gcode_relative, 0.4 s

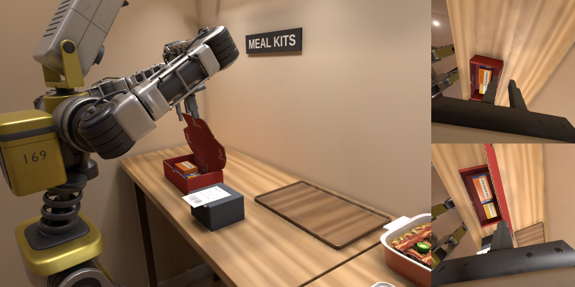R 425 5 1119, 22 -5 -97, 95 -21 22, 0. L 511 199 1072, -2 -21 -98, 98 -20 2, 24. Base. Camera -172 -828 1311, 60 75 -28, 76 -64 -7

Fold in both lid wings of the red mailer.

T1 G91 G1 X-22.8 Y5.0 Z-31.3 A0.0 B0.0 C0.0 S0.1
